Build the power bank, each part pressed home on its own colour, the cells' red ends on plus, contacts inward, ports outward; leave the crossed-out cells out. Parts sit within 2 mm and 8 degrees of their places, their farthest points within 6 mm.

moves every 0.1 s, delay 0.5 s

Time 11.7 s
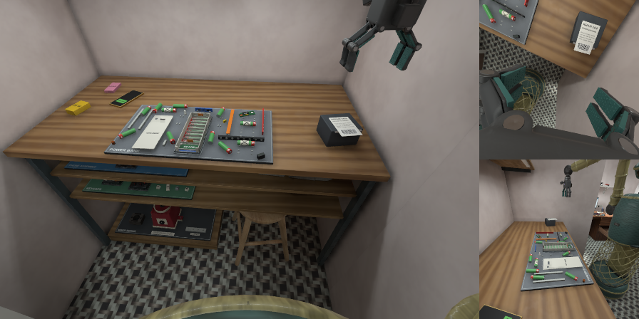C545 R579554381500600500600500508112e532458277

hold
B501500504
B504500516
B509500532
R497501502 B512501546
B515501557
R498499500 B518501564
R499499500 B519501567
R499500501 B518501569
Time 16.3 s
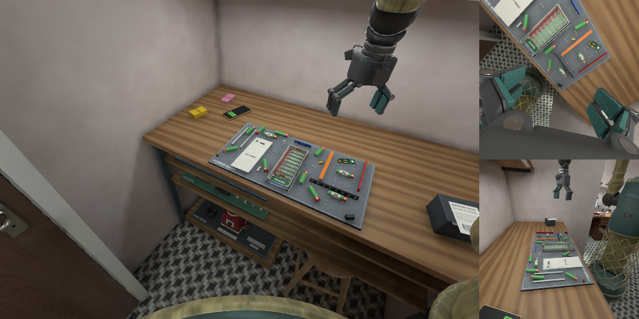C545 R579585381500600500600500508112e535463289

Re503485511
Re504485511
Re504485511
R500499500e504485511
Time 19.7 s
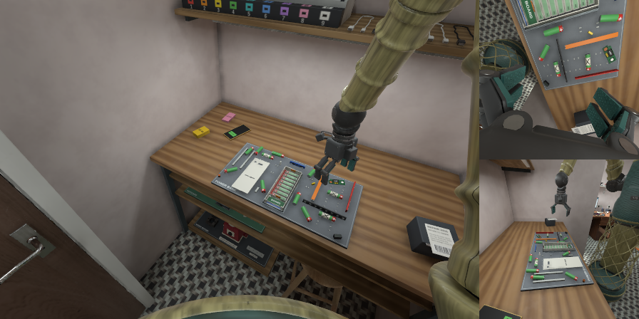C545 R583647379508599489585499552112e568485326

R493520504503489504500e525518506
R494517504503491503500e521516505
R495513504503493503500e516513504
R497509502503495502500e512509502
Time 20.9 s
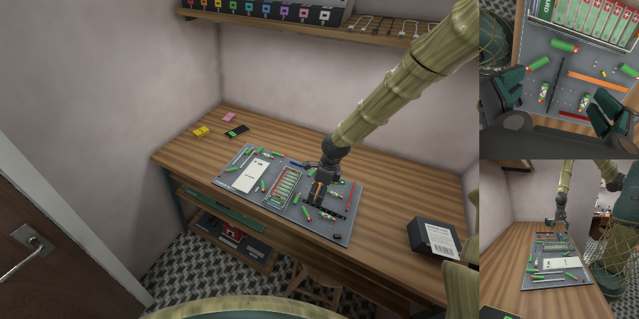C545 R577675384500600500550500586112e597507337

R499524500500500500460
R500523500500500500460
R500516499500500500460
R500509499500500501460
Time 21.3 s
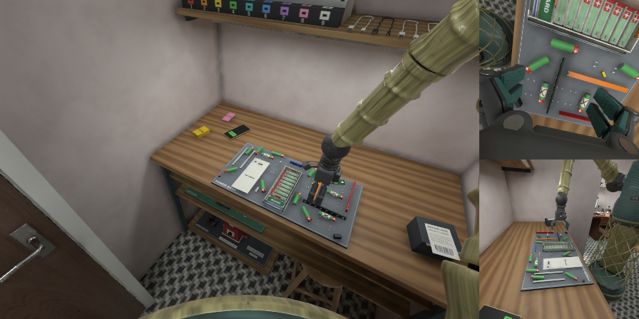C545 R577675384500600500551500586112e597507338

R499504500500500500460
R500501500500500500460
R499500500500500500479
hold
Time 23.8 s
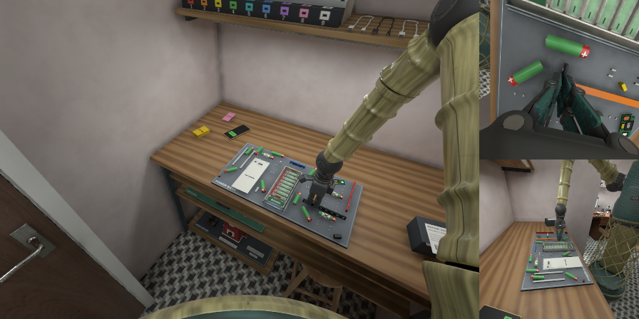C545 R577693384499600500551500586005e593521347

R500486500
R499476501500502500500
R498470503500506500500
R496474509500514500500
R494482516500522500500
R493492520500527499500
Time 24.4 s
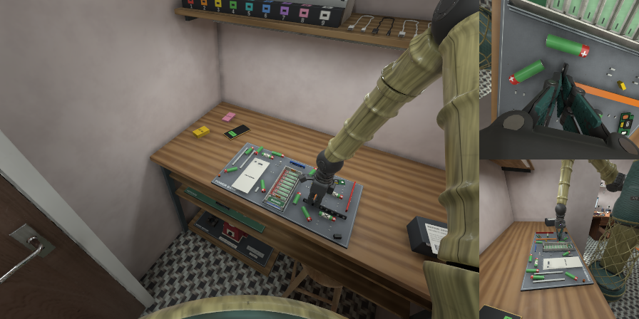C545 R577691384499600500551500586005e593520347

R493497520500528500500
R493499520500528500500
R494499519500527500500
R493500519500527500500
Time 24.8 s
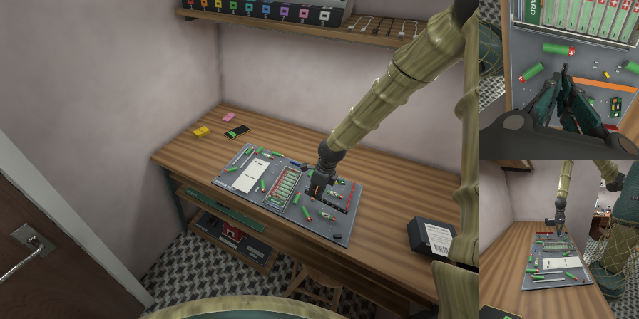C545 R576680387499600501563500577005e594512342

R493501520501528500500
R493500519501528500500
R493499519500527500500e483506507
R493499519500528500500e482507507
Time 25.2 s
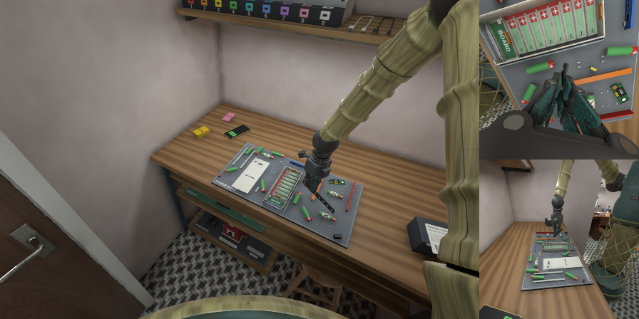C545 R573679396500600500590500544005e586512344

R493501519500528500500e480508507
R493503519500527500500e480510508
R493506518500525500500e481512508
R495511512501517500500e487514508
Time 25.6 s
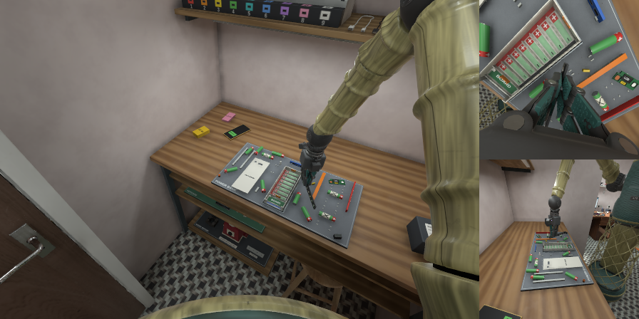C545 R570679404500600500600500502005e577514347

R498513506501509500500
R499510502
R500505501500501500500
hold
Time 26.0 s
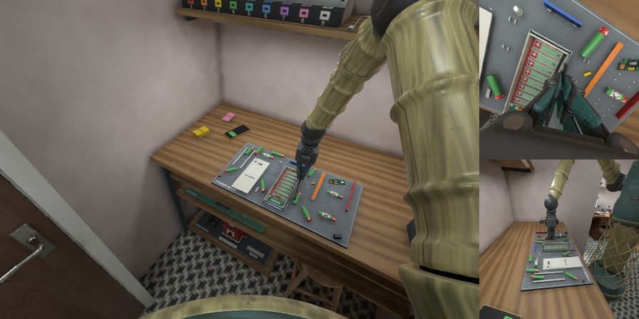C545 R567680413500600499592500461005e569518351

hold
hold
hold
hold
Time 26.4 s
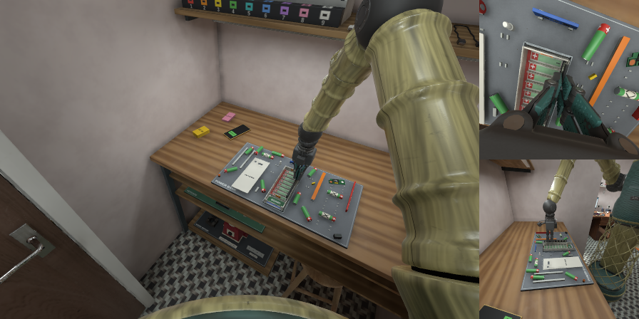C545 R566685415500600500586500449005e565523353

R498500500
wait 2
R499500499
R499503499
R500505500
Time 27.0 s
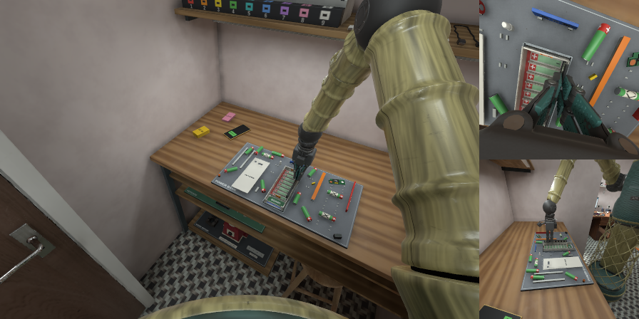C545 R566685415500600500586500449005e565523354

R500506501
R501505500
R501503500
R501501500
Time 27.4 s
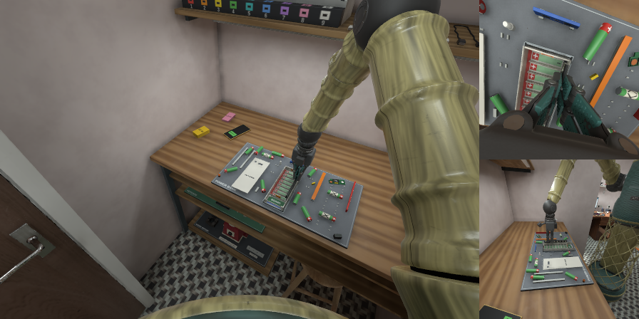C545 R565685415500600500586500449005e564523354

hold
R500500500500499500510
R499500500500499500506
hold
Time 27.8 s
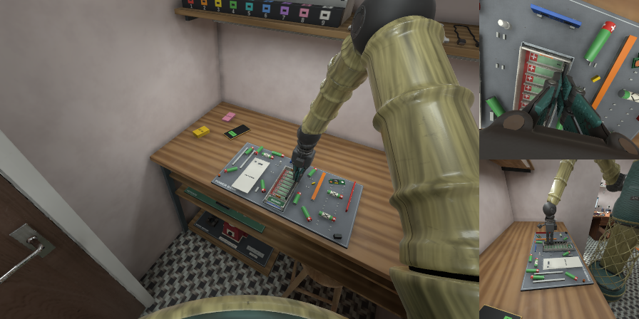C545 R566688415500600499586500449005e565525355

hold
hold
hold
hold
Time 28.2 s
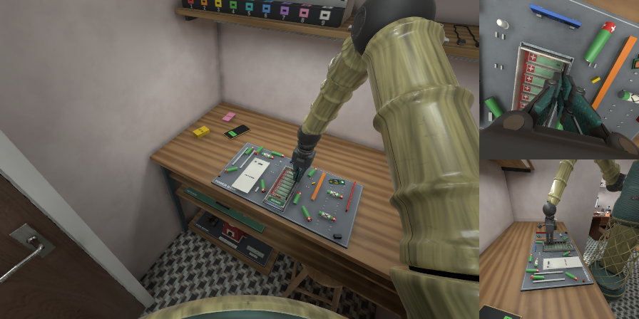C545 R566688416500600500586500450010e565526355

hold
hold
hold
hold
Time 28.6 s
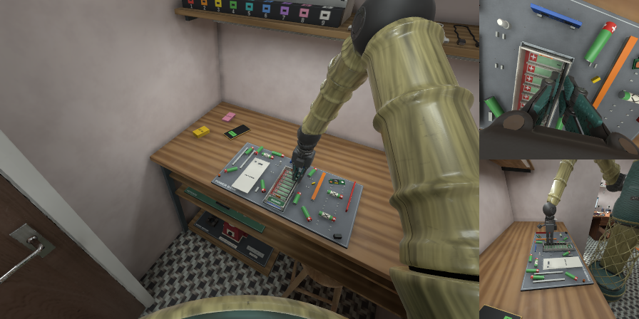C545 R566688416500600500586500450012e565526355

hold
R499500495502500503500
R497500489503500506500
R496500482505500509500
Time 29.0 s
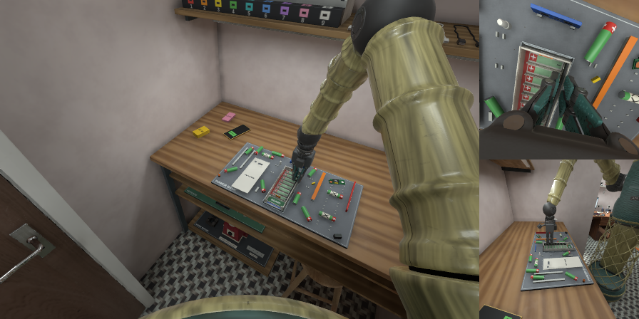C545 R566688416500600500586500450012e565526355

R494500478507500512500
R494500480507500511500
R495499486505500508500
R496500492502500505500
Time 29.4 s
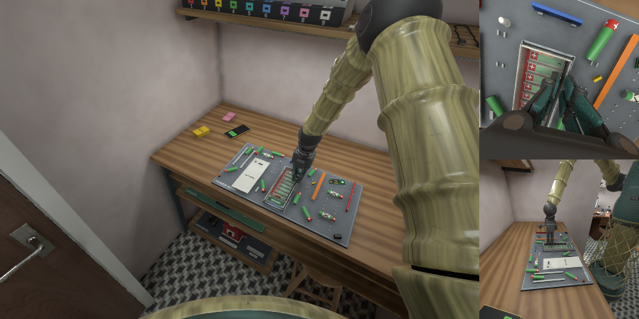C545 R566688414497600501586503450012e567525354

R497500496501500502500
R499501498
R500503499
R501505500
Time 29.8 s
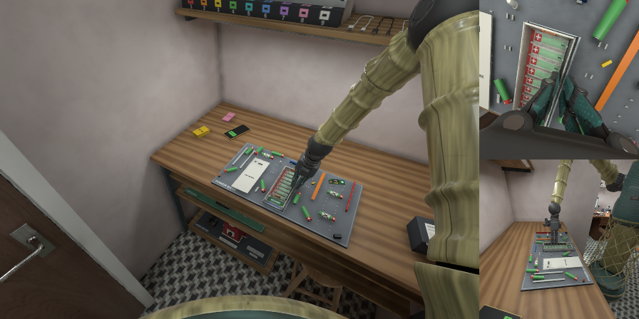C545 R563688406482598510584521451012e586523350

R500507500
R499507500
R499509499
R500512499
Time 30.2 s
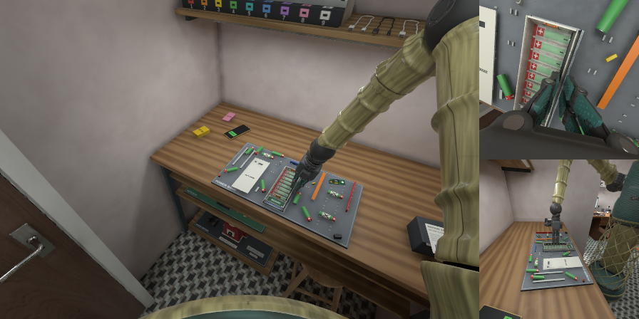C545 R563688404479597512584524451012e593523349

R500514499
hold
hold
hold
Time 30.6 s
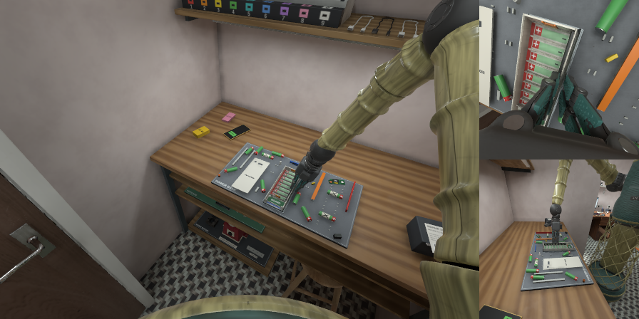C545 R563690405479597512584524451012e593525350

R499510500
R499506500
R499501500
R499497500
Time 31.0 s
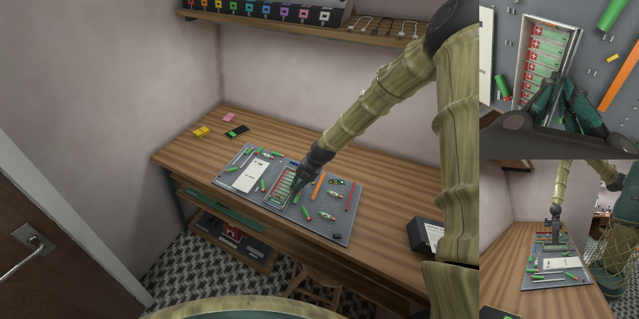C544 R563690405478597513584526451012e595526350

R499491500
R501485499
R506478498
R513475497499500499500
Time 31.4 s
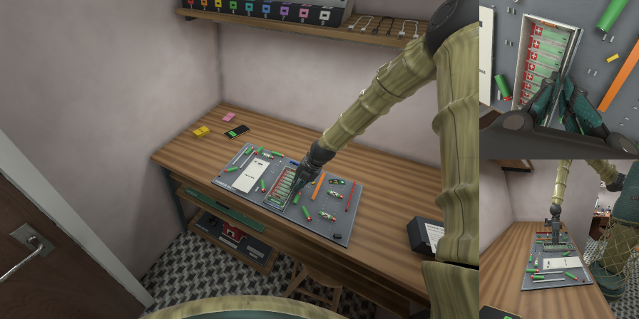C545 R563690405478597512584525451012e594525349

R527483495498500497500
R540493493497500495500
R548500492496501495500
R551502492497501495507
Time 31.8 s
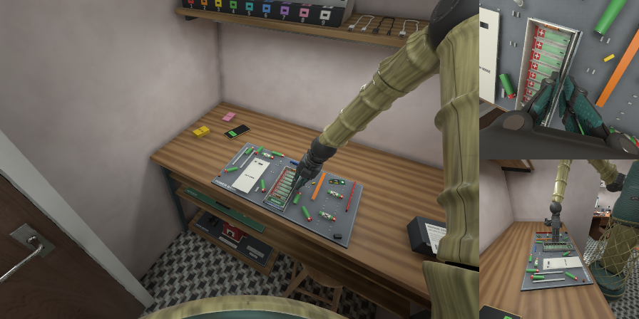C545 R563685404479597512584524451012e593522348

R552502491497500494500
R551502490496500494500
R550502490496500494500
R550503491497500494500
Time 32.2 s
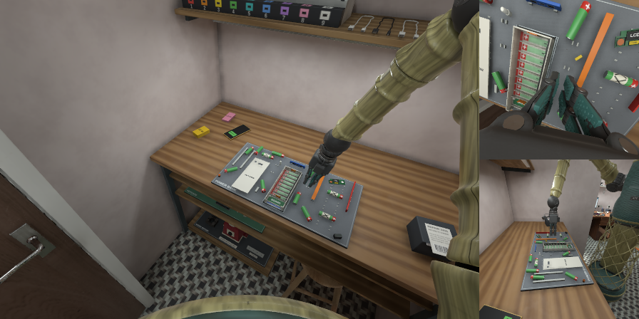C545 R577679402484598509585518450012e595515343

R546505492497500495500e511506499
R538507493497500495500e510508501
R524511496e505510504
R511513498e500511506
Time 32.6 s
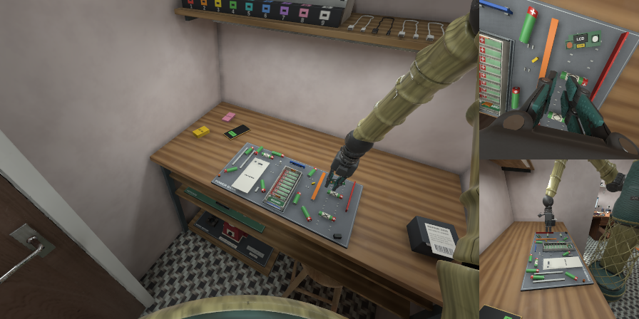C545 R600680398492600504586509449019e601515341

R503509499500500499500e499508505
R500505500e499504503
Re499502501
R499500499
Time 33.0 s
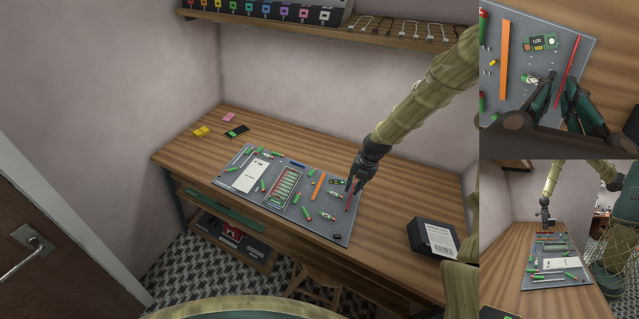C545 R619683395498600500586501449019e606518340

hold
hold
hold
hold
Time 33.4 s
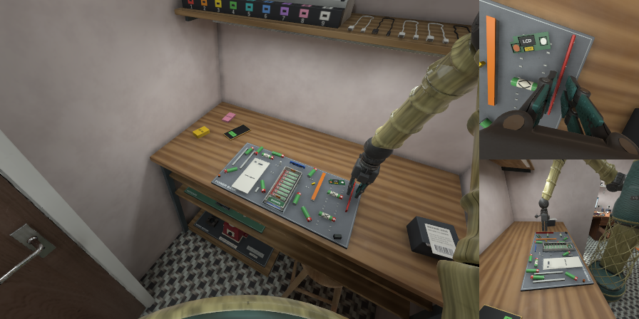C545 R621687395499600500586500449019e607521342

hold
R499499500
hold
hold
R499500500
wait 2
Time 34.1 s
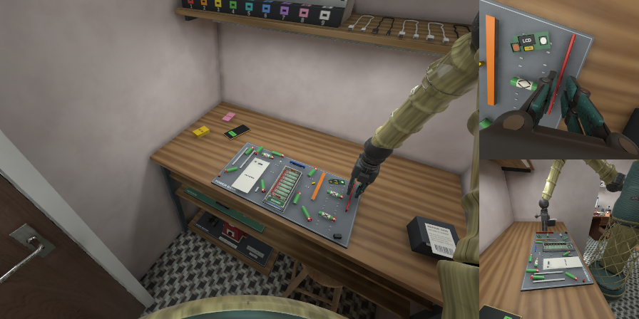C545 R620687395499600500586500449019e607521342

R499504500
R500509500
R500512500
R500512500500500499500
R500509500
R499504500
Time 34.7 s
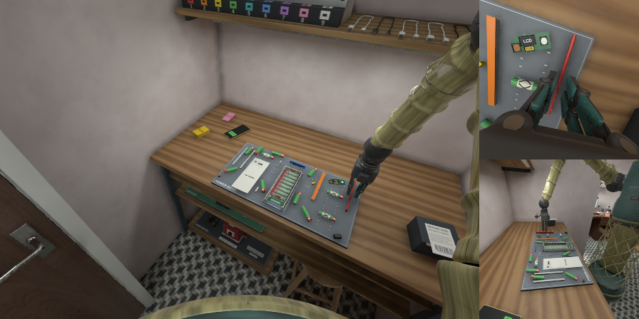C545 R620687395499600500586500449019e606521342

hold
hold
R500500500500500500481
hold
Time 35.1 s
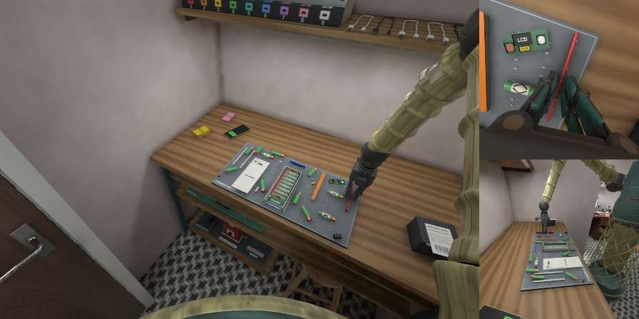C545 R620692395500600499586500449019e606525344

hold
hold
hold
hold
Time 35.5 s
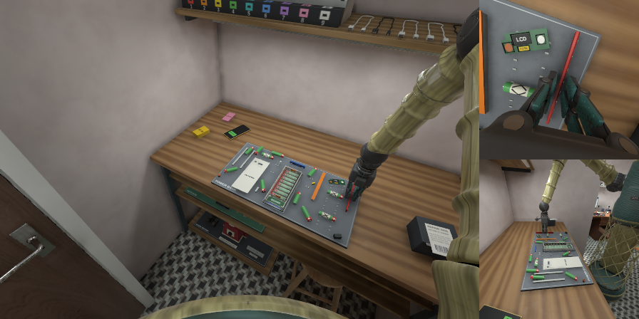C545 R620693395500600500586500449019e606526345

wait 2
R500493500
R499485500
R496474500
R492468501
R479473504
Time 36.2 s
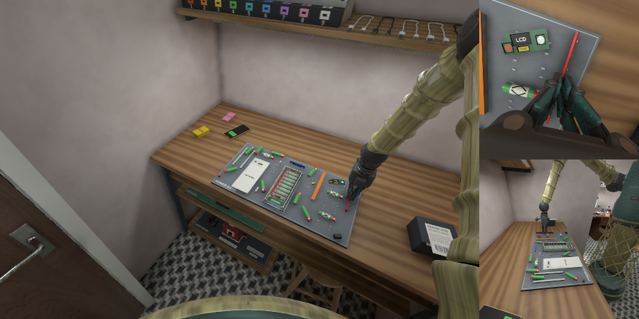C545 R620693395500600500586500449005e606526345

R466484509
R455494513
R450499513
R449500513
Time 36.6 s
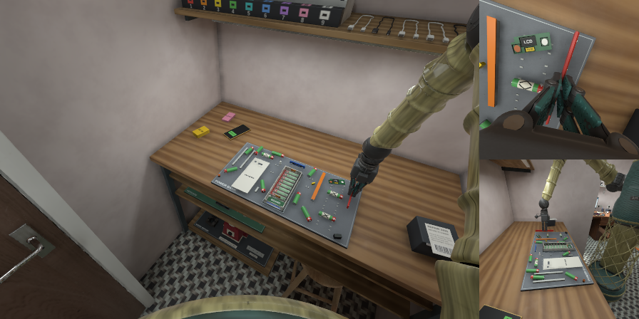C545 R619685396500600500586500449005e605521343

R449499513
R449499514
R448500514e467502508
R448500513
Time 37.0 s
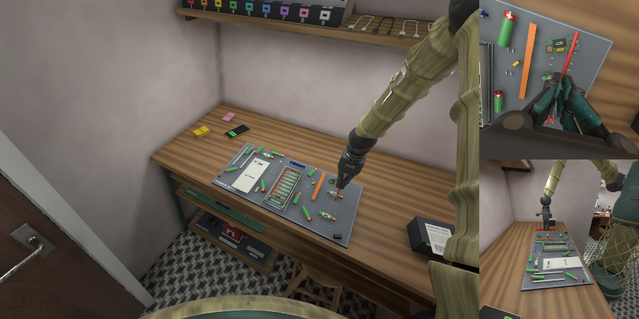C545 R604679400500600500586499449005e594515343

R449499513
R449499514
R450500513
R456503511
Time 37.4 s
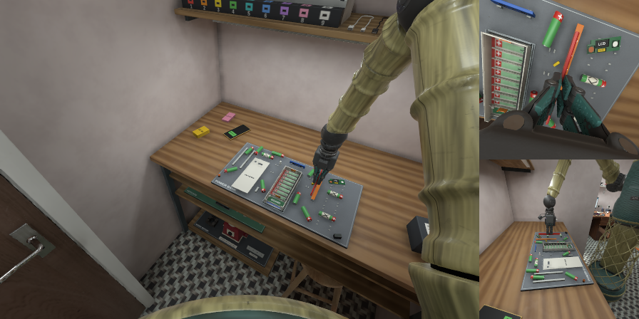C545 R581679406500600500586499449005e577515348

R466506509
R479510506
R490514503
R497511501
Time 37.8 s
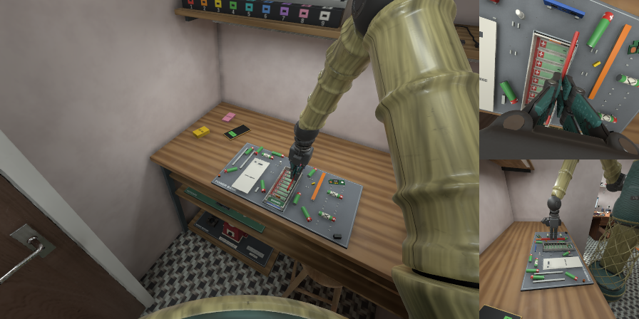C545 R558679411500600499586499449005e561517351

R500505501
R500501499
hold
hold
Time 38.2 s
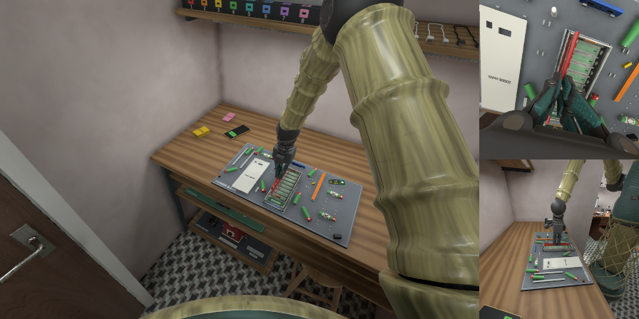C545 R545683414500600499586499449005e549521352

R500500500
hold
R500500500
hold
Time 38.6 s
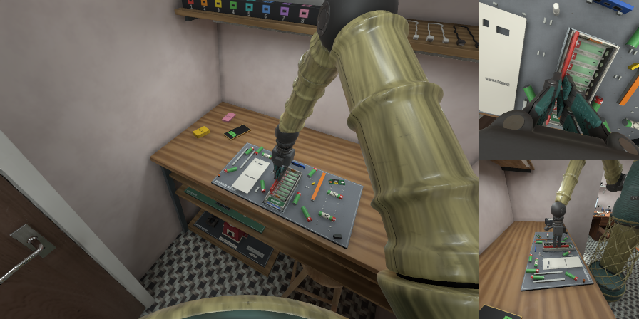C545 R545685415500600500586500449005e549523354

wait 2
R500500500
R500503500
R500505500
R500505500
R500504501
R500503501
R500502501
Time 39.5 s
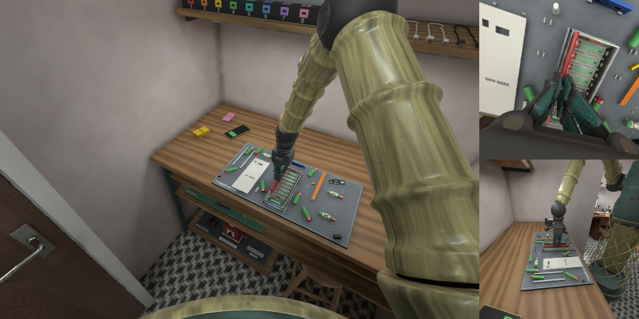C545 R545686415500600500586500449005e549524354

hold
R499500500500500501510
R499500500500500501506
hold
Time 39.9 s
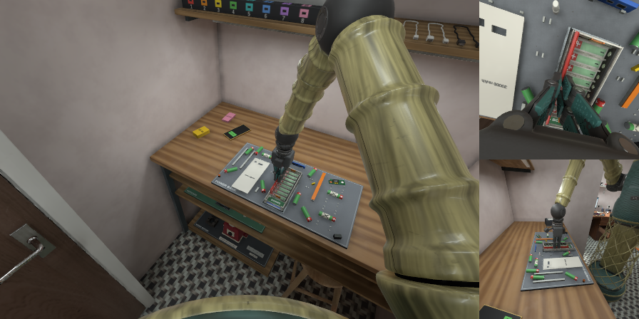C545 R545688415500600499586500449005e549525354

hold
R500499499
hold
hold
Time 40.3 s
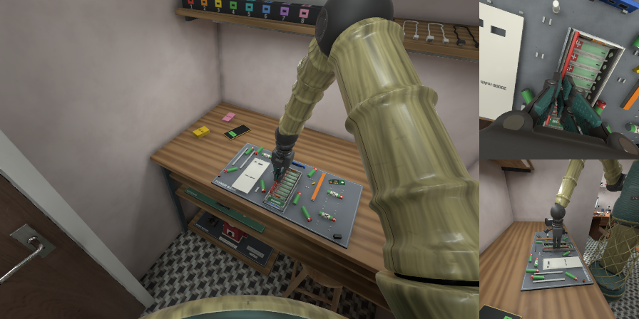C545 R545688415499600499586500449010e550526355

hold
R500499500500500500508
R500499499
R500499499
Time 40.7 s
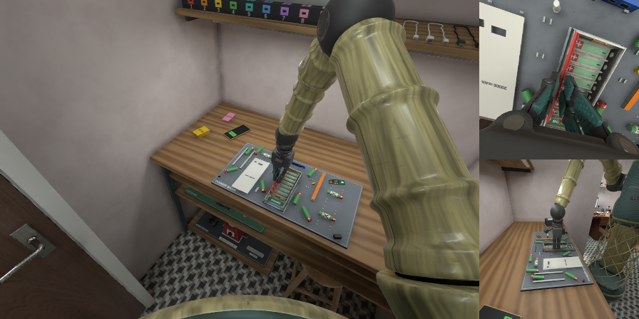C545 R545689415499600499586500449012e550526355

R500500500
R500504500
R499507500
R498506501
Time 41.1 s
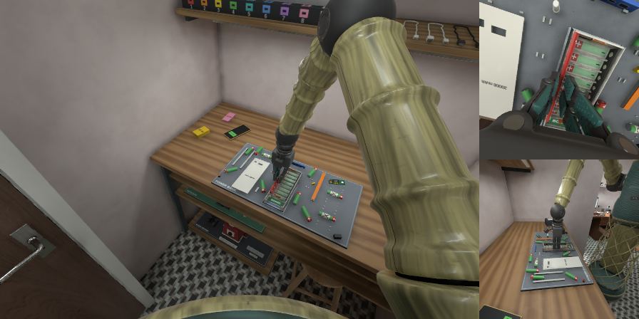C545 R545688415499600499586500449019e550526355

R496503502
R496501502
R496500502
hold
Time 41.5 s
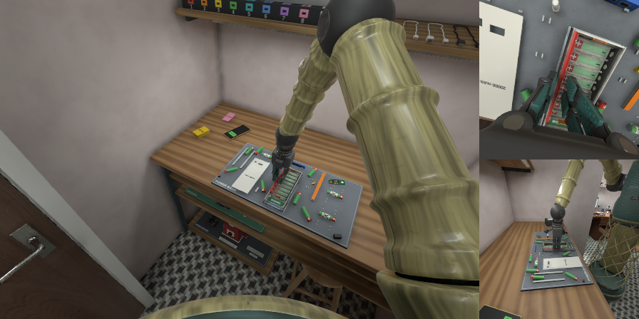C545 R545689415499600499586500449020e550526355

hold
hold
hold
R501499499
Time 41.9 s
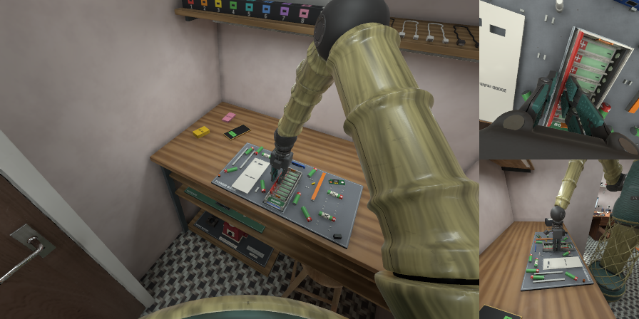C545 R544691416499600499586500449020e549528356

R502499498
hold
hold
R500496500
